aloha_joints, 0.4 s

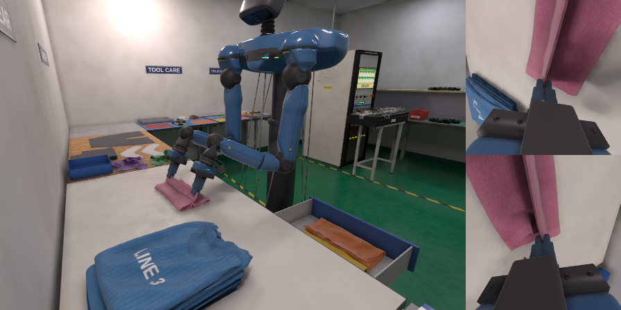R joints -1 -9 124 0 -87 -90, 469 -207 839, 47 1 -88, 88 2 47, 4. L joints -32 -1 116 -15 -91 -60, 467 37 843, 47 0 -88, -88 -2 -47, 5. Torso joints 637. Base. Camera 898 840 1278, -59 -75 -29, -78 62 -1
[-0.567, -0.016, 2.029, -0.260, -1.591, -1.045, 0.06, -0.026, -0.153, 2.159, -0.007, -1.521, -1.566, 0.05, 0.637, 0.000, 0.000, 0.000]

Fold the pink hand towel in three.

[-0.581, -0.052, 2.005, -0.267, -1.537, -1.017, 0.07, -0.022, -0.197, 2.140, -0.005, -1.454, -1.569, 0.00, 0.637, 0.000, 0.000, 0.000]
